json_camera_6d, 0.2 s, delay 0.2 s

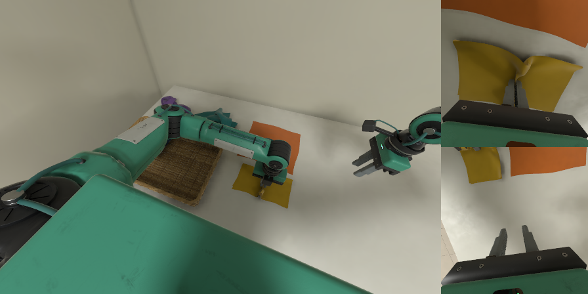R 450 68 519, -13 56 82, 37 -74 56, 32. L 178 151 655, 1 61 79, 93 28 -23, 3. Base. Head 22 52. Camera 624, 0 -61 -79
{"right": {"position": [0.450, 0.068, 0.519], "rotation": [-0.921, -0.374, 0.112, 0.369, -0.739, 0.564], "gripper": 0.032}, "left": {"position": [0.178, 0.151, 0.655], "rotation": [0.364, -0.737, 0.569, 0.931, 0.284, -0.228], "gripper": 0.003}, "base": [0.000, 0.000, 0.000], "head": [0.385, 0.906]}

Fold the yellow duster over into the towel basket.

{"right": {"position": [0.450, 0.068, 0.519], "rotation": [-0.921, -0.374, 0.112, 0.369, -0.739, 0.564], "gripper": 0.032}, "left": {"position": [0.177, 0.138, 0.639], "rotation": [0.365, -0.735, 0.571, 0.931, 0.287, -0.225], "gripper": 0.005}, "base": [0.000, 0.000, 0.000], "head": [0.385, 0.906]}
